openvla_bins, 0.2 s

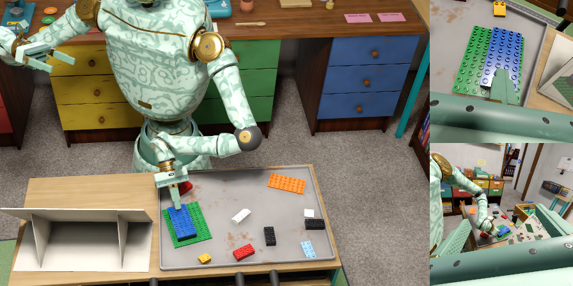R -471 -240 1649, 91 38 -19, -32 33 -89, 110. L -125 210 1808, 23 97 -2, -95 22 -24, 0. Base. Camera 1490, 2 -70 -71

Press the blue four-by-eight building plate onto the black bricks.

128 128 128 128 128 128 255 128 123 125 126 128 128 2 128 128 128
